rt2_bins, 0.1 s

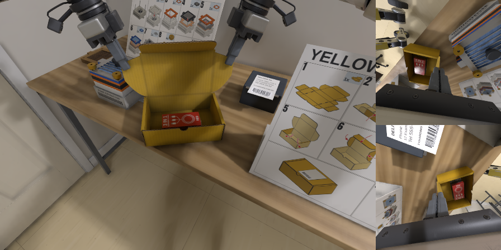R 579 -136 173, -5 31 -95, -100 -1 5, 2. L 564 145 174, -3 -32 -95, 100 4 -5, 2. Base. Head -2 47. Camera 120 -3 408, 68 -3 -73, -4 -100 0

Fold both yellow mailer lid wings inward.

0 125 128 129 126 128 112 254 125 128 128 128 128 146 254 128 128 128 128 128
